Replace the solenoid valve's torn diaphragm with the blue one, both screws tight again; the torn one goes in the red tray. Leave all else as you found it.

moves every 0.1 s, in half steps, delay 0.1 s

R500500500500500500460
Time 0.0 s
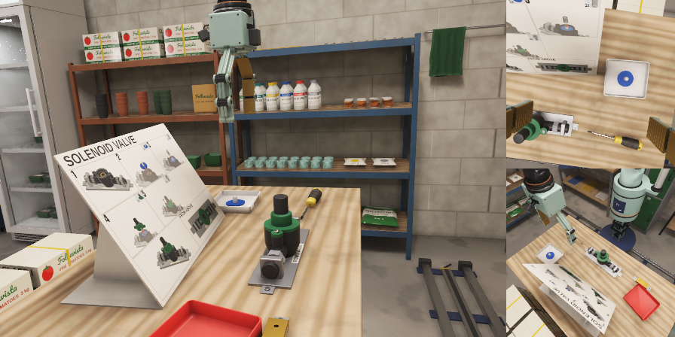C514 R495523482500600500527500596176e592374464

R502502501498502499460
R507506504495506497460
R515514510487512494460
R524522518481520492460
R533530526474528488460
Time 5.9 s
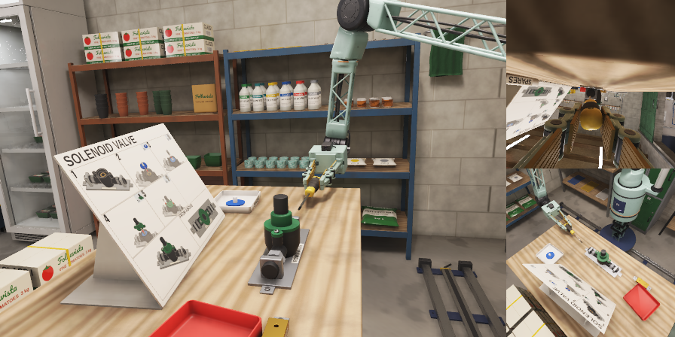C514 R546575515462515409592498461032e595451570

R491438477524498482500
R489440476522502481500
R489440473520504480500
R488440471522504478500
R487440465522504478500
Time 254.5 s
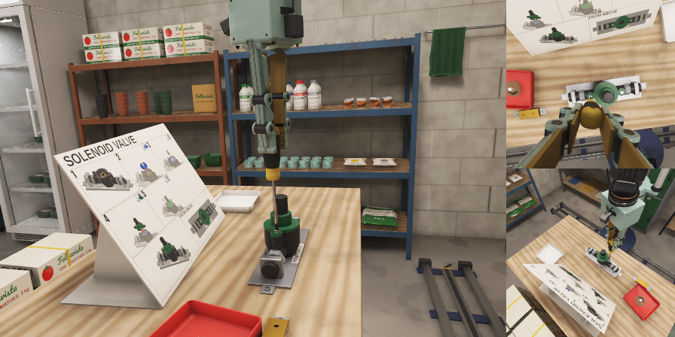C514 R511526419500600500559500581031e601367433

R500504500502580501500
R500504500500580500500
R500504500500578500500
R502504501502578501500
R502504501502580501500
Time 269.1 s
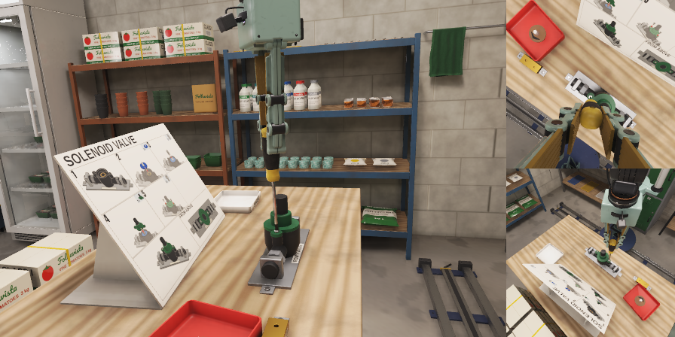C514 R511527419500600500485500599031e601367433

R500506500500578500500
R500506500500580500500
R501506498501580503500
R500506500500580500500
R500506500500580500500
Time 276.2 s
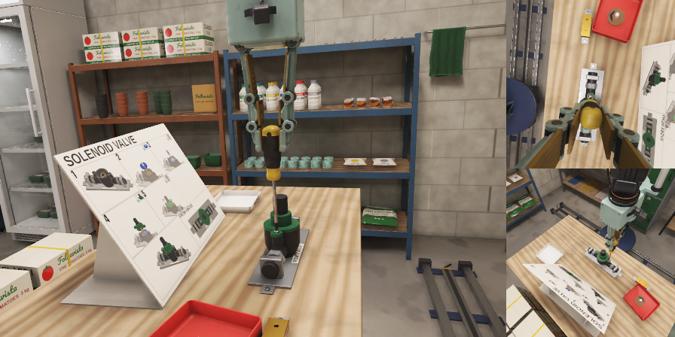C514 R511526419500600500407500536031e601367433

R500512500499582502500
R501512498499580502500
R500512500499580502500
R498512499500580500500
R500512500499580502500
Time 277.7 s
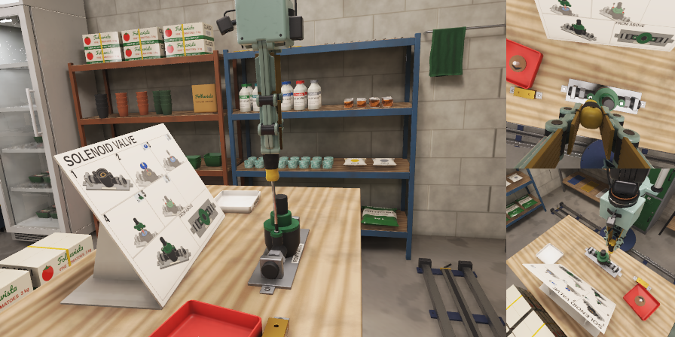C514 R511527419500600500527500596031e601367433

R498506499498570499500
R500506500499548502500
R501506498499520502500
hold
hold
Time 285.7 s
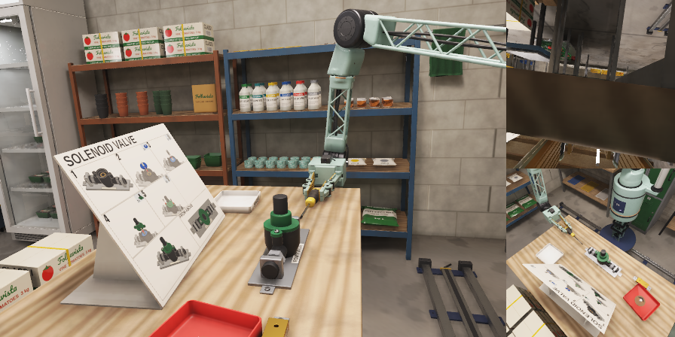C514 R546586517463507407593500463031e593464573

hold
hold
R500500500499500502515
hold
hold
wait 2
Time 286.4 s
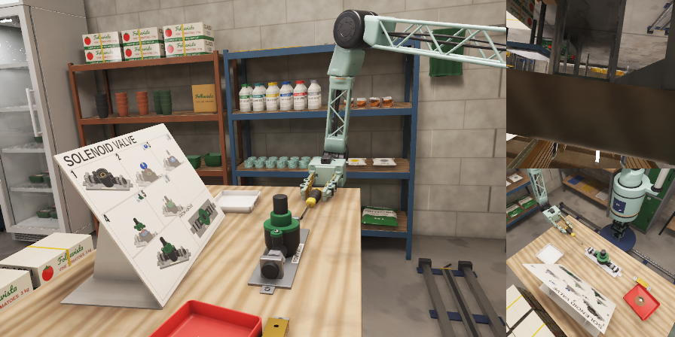C514 R546586517463507407593500463046e593465574

hold
R500498500
R500490500
R500476500
R501458503
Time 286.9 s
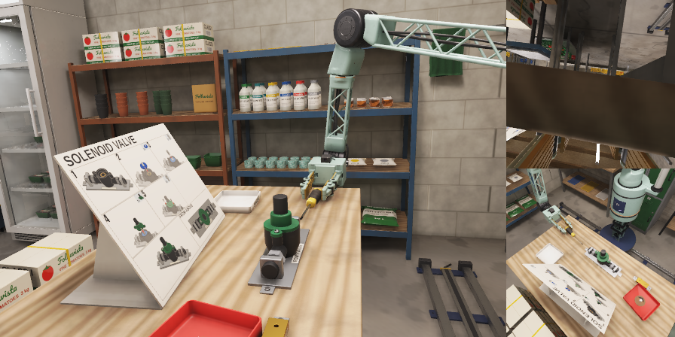C514 R546584517463507407593500463046e593464573

R502442508501498498534
R507428519
R511424524
R513430528
R510440528
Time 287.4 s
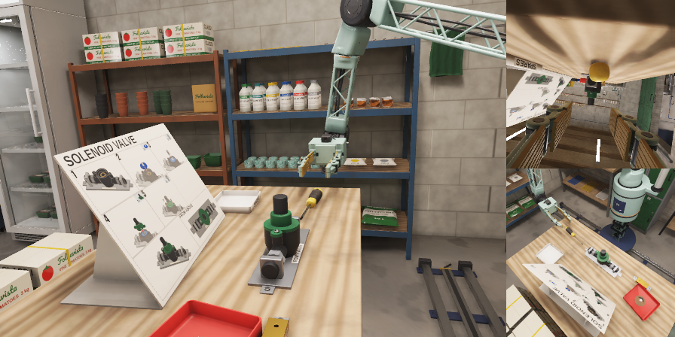C514 R548567521463508407593500463073e598448571

R508452524
R506464516
R503478509496500502500
R503488507
hold
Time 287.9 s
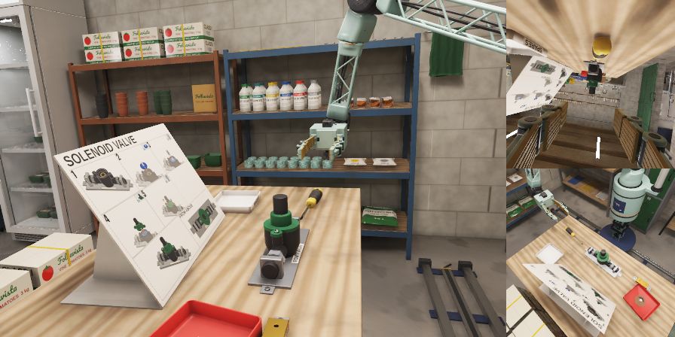C514 R550556526463508407593500463080e604439570

hold
hold
hold
hold
hold
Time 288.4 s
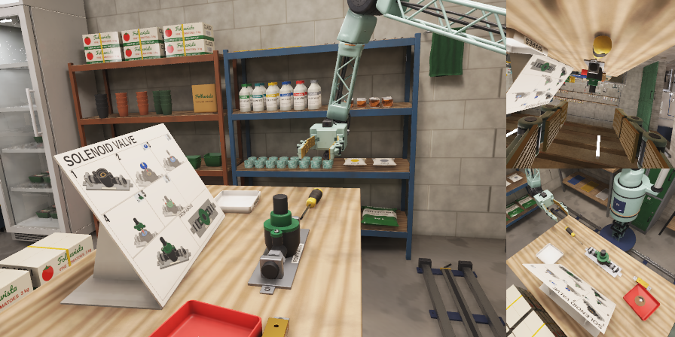C514 R550556526463507407593500463080e604439570

hold
hold
hold
hold
hold
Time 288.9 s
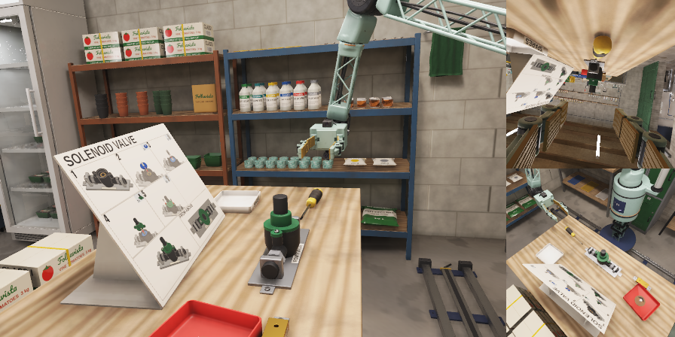C514 R550556526463507407593500463080e604439570

done
